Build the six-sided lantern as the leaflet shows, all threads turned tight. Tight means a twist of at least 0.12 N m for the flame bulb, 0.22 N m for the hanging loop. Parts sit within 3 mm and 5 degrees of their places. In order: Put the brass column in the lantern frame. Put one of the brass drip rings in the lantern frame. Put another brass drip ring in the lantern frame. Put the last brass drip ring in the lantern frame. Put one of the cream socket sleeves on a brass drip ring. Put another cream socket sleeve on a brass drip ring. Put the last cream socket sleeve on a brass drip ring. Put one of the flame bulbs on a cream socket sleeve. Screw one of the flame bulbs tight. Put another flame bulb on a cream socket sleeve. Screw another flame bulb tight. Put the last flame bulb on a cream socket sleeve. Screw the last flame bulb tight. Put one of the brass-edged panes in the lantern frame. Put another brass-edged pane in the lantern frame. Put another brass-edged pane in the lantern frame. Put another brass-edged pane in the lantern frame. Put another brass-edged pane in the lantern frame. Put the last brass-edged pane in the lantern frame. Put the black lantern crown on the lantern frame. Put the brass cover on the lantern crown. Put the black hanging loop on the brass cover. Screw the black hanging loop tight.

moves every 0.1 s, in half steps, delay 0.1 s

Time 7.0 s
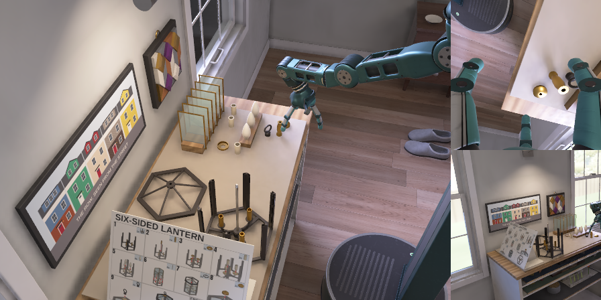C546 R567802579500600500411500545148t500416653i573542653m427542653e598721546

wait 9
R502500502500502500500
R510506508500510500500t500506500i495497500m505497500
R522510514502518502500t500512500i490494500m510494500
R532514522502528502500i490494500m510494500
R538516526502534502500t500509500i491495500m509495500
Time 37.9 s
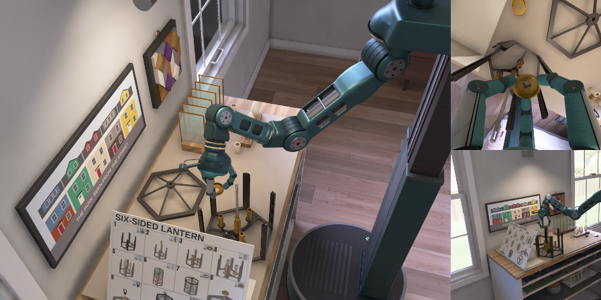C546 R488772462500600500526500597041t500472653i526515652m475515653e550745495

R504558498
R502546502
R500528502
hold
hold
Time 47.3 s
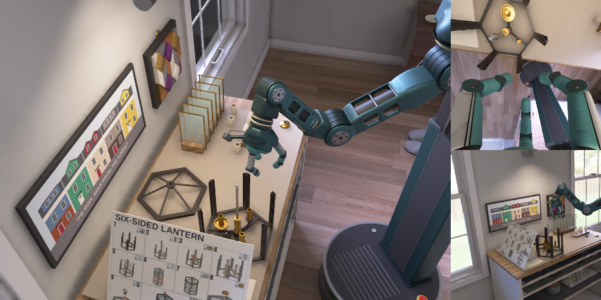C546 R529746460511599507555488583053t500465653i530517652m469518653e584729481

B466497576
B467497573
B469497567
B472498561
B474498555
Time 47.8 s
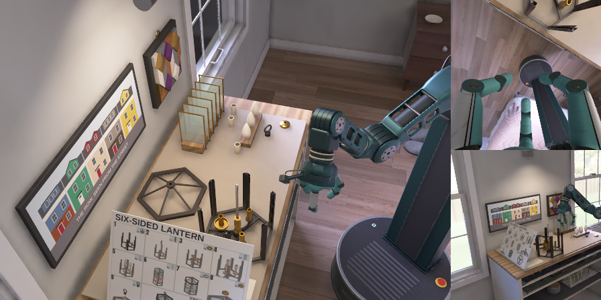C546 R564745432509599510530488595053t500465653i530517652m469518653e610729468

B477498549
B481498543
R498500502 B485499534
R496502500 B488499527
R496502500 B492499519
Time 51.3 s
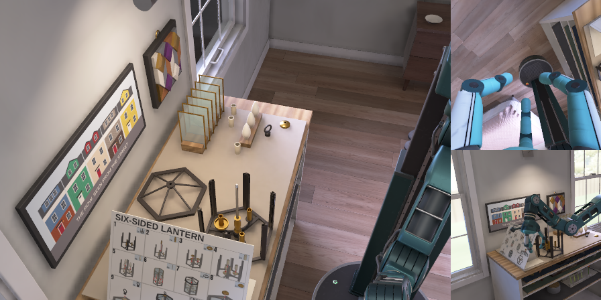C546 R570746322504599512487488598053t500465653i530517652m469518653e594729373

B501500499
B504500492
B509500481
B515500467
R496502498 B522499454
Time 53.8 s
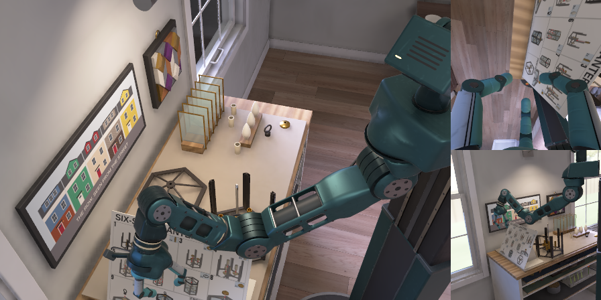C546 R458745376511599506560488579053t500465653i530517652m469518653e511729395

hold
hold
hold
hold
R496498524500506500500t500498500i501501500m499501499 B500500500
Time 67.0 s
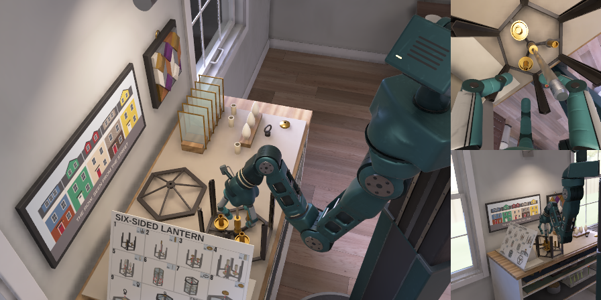C546 R506775444500600500600500506052t500466653i530517653m470517652e560767422

R476458522498502514500t500489500i510506500m491505500
R460442532496502516500t500484500i514508500m486508500
R446434536496502516500t500482500i516509500m484509500
R432434536496502510500t500482500i516509500m483510500
R422442532496500502500t500482500i517510500m483510500
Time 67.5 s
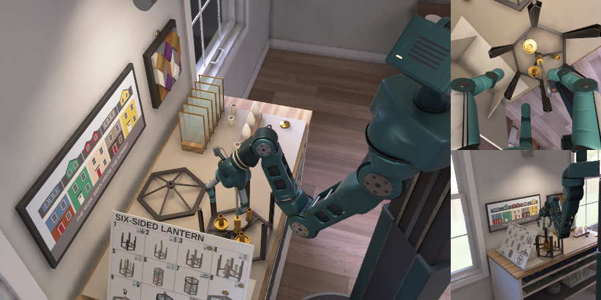C546 R494760452488599497599512503093t500445653i547527653m453527653e548760433

R412450523498498496500t500481500i517510500m484509500
R406456515500498490500t500482500i516509500m484509500
R404460507502498486500t500485500i515508499m485509499
R402460499504498482500
R402460491506498480500t500494500
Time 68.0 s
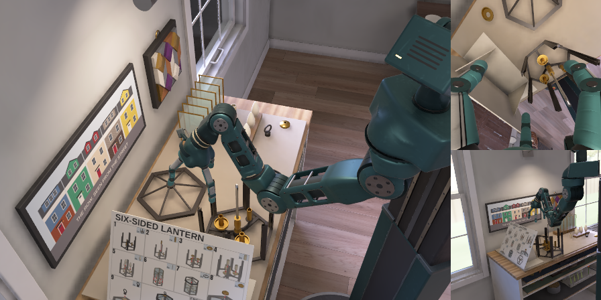C546 R469748457500600496600501505146t500419653i571541653m429541652e526740439

R404458485510498478500t500496499
R416456481514498476500t500499499
R432458480516498480500
R462474486512498488500t500501500
hold
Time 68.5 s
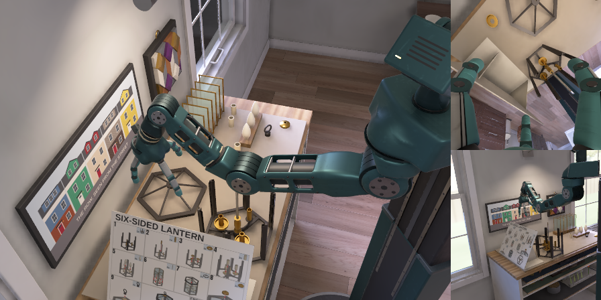C546 R450738453519598506598480506148t500417652i572542652m428542652e508715434

hold
R502500502
hold
R498508500e500508500
R500518498e500518500
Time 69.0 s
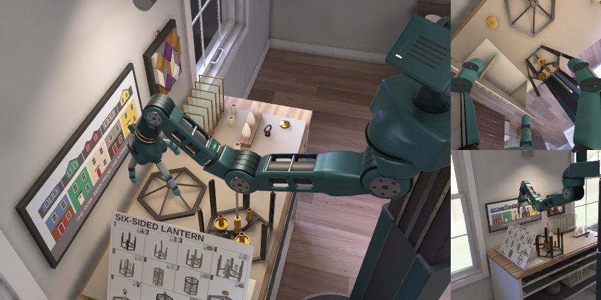C546 R450738453519598507598481506148t500417652i572542652m428542652e508716433

R500530500e500530500
R500540500e500540500
R500550500e502548500
R500552500e502548500
R500546500e502546500
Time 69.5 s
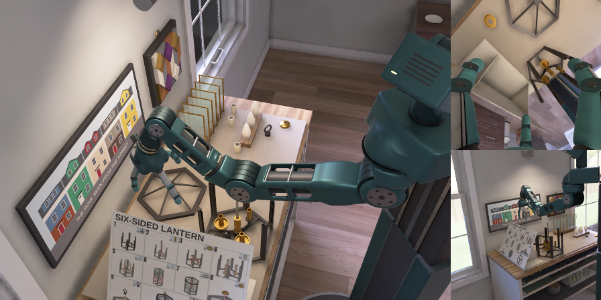C546 R450750453519598506598481506148t500417652i572542652m428542652e508727433

R500540500e500542500
R502542500e500544500
R502544500e500544500
R500542500e500542500
R500540500e500540500
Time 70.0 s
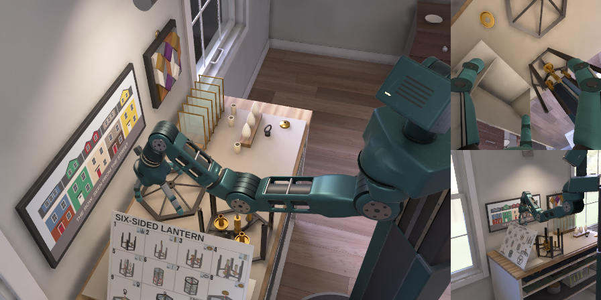C546 R450761453519598507598481506148t500417652i572542652m428542652e508739433

R500540500e500540500
R500540500e500540500
R500540500e500540500
R500538500e500540500
R500538500e500540500
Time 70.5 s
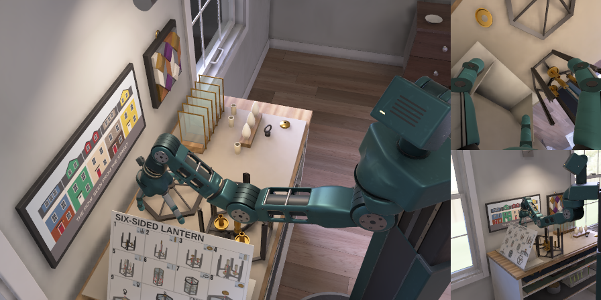C546 R450772453519598507598481506148t500417652i572542652m428542652e508750433

R500532500e498536500
R500522500e498528502
R500510498
hold
hold
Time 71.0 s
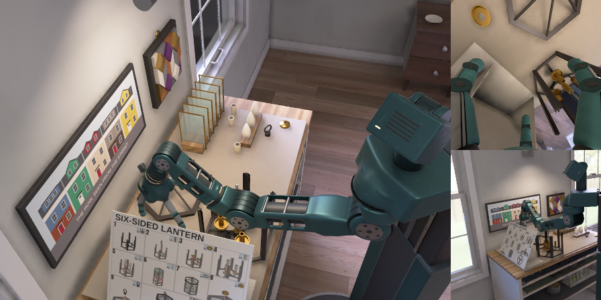C546 R450777453519598507598481506148t500417652i572542652m428542652e508755433

hold
hold
R488518510502504500500
R474536520504506500500
R462554528508508502500
R456566532510508506500
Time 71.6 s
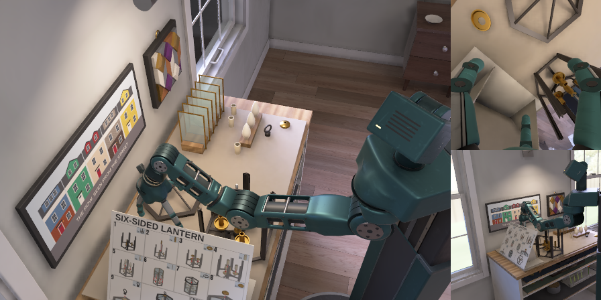C546 R447782456519598508598481502148t500417652i572542652m428542652e508754434

R458572532512510508500
R462572530512508508500
R474564520508506508500
R486550512506504506500
R494540506
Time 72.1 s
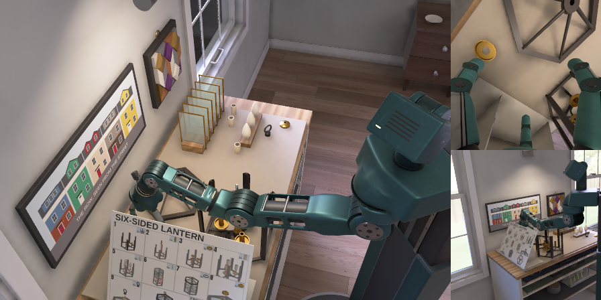C546 R437800464515598515599486494148t500417652i572542652m428542652e508755433

R496530500
R498516500500500502500
hold
R500500500
hold
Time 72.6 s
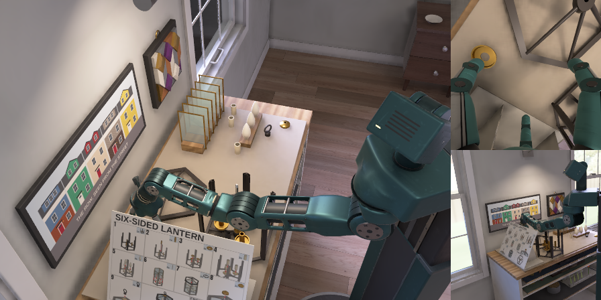C546 R437805464514598516599487493148t500417652i572542652m428542652e508756433

R500504500498500500500
R500522502492500500500
R500540506488498500500
R500542504
R500534502
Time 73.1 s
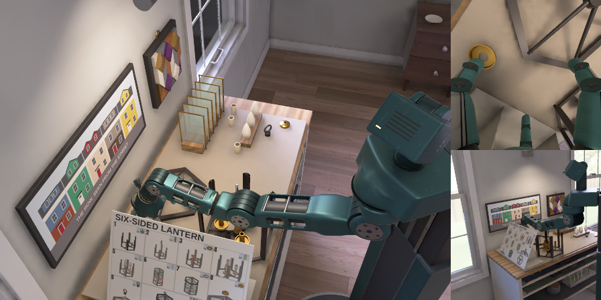C546 R437811465514598510599487494148t500417652i572542652m428542652e508754435

R500526498
R500520498
R500514498
R500510500
hold
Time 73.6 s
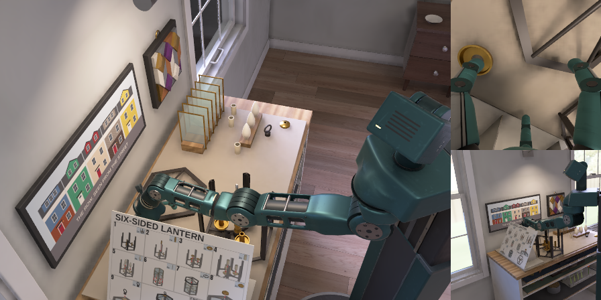C546 R437817465514599510599487495148t500417652i572542652m428542652e508755435

R500502500
hold
hold
R502500500498500498500t500503500i497498500m503498500
R506498498t500509500i492496500m508495500
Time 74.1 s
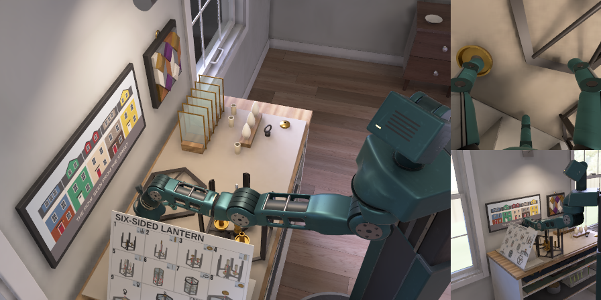C546 R437818465514598510599486495148t500417652i572541652m428541652e508754436

R508496498498500498500t500512500i489494500m511494500
R508498498498500496500t500510500i490494500m511494500
R506498498498500496500t500507500i490494500m511494500
R508498498500500496500t500505500i490494500m511494500
R508500498500500496500t500505500i490494500m511494500
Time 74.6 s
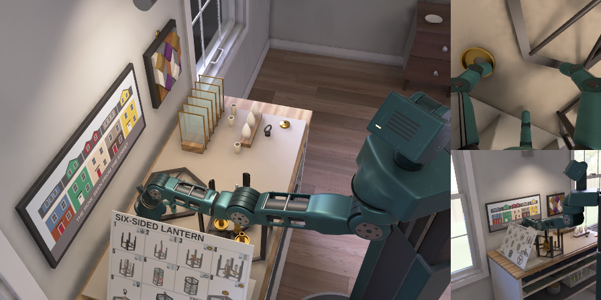C546 R439817464517598508599484495118t500431653i558533652m443533652e508755436

R508500496498498496500t500506500i490494500m511494500
R508498496498498496500t500508500i490494500m511494500
R508500498498500496500t500509500i490494500m511494500
R506500498498500496500t500509500i490494500m511494500
R506498498500500496500t500509500i490494500m510494500
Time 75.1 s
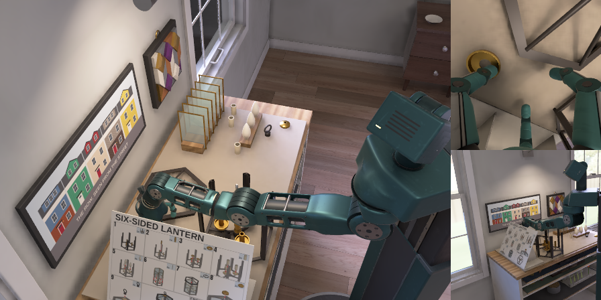C546 R441817463520598507598480496087t500441653i543525652m459524652e508754436

R508498498500500496500t500509500i490494500m510494500
R508498496498500496500t500510500i490494500m510494500
R508500498498500496500t500512500i489494500m510494500
R508500498t500512500i489494500m510494500
R508500498500500496500t500512500i489494500m510494500
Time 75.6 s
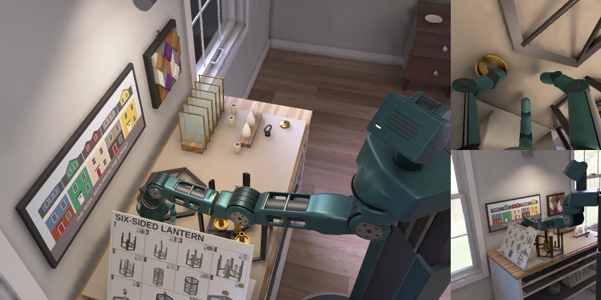C546 R443817463524597506597477496055t500457653i528516653m473515652e508755436

R508500496498498496500t500512500i489494500m510495500
R506498496498498496500t500512500i495497500m504497500
R508500498498500496500t500513500i495497500m504498500
R508500498498500496500t500512500
R508500498500500496500t500504498i492496497m507496497
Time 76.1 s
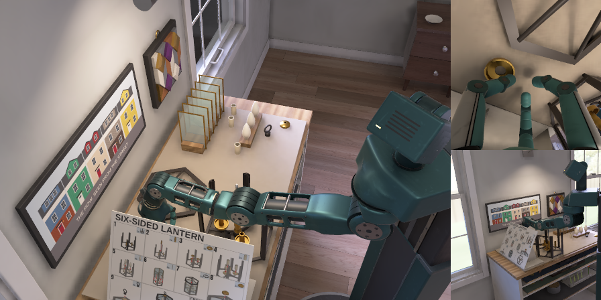C546 R445817462527596505596473497027t500475653i517510653m483510653e508754436

R506500498500500496500t500502500i499499500m501499500
R506500496498500496500t500502500
R508500498498500496500
R508500498
R508500498498500496500
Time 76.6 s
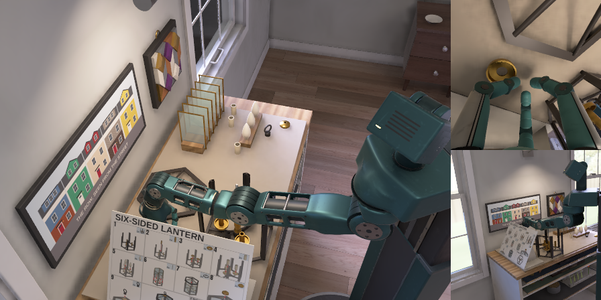C546 R447817461530595504595470498019t500481652i515509653m485509652e508754436

R508502496
R506500498500498496500
R508502496500498496500
R508500496498500496500
R508502496498500496500
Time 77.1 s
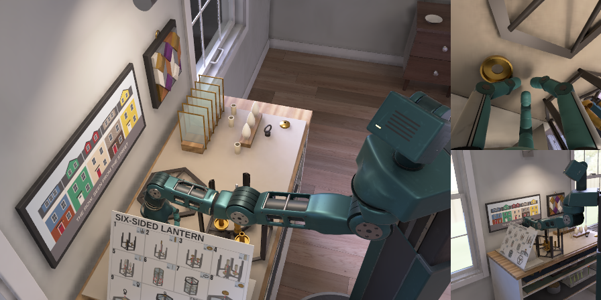C546 R449817460534594503594466499019t500481652i515509653m485509652e508754436

R506500498498500496500
R508500498
R508500498500500496500
R508502498
R506500496498498496500
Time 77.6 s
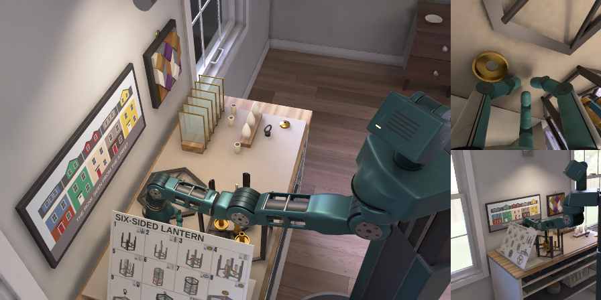C546 R451817460537593502593463499019t500481652i515509653m485509652e508754436

R508502496
R508502498498500496500
R508502498
R508500498498500496500
R508502496498500496500
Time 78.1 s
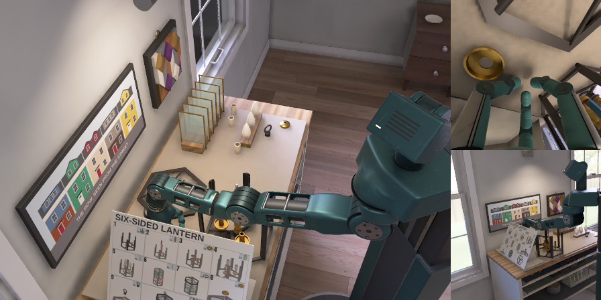C546 R453818459540592501592460500019t500481652i515509653m485509652e508754436

R508502496500500496500
R508502496500500496500
R508502496498498496500
R508502498498498496500
R506502498
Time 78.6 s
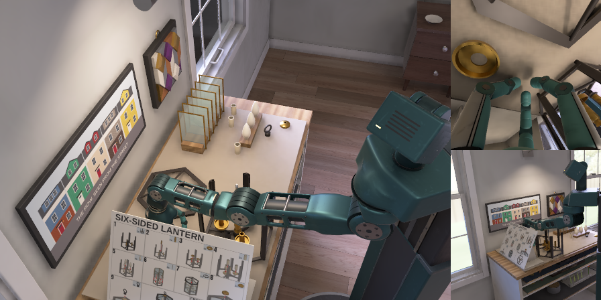C546 R455818458543590500590457502019t500481652i515509653m485509652e508754436

hold
R498494500
R496484500
R498474500
R498468500
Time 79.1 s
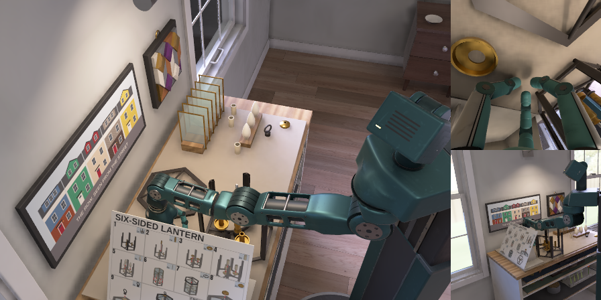C546 R455815458544590500590456502019t500481652i515509653m485509652e508754436

R500478500
hold
hold
R500500500
R500498502t500498500i503502500m497502500
R500496504502492498500t500492500i508504500m492504500
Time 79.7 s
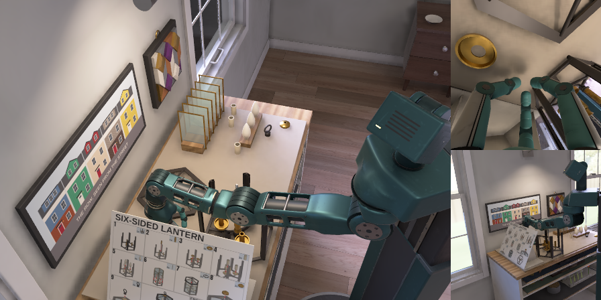C546 R455813458544590500590456502020t500481652i515509653m485509652e508754436

R500492508506482496500t500487500i512507500m488507500
R500490512508474496500t500485500i514508500m486508500
R500488516510468494500t500489500
R500488518510464492500
R498486520510464494500
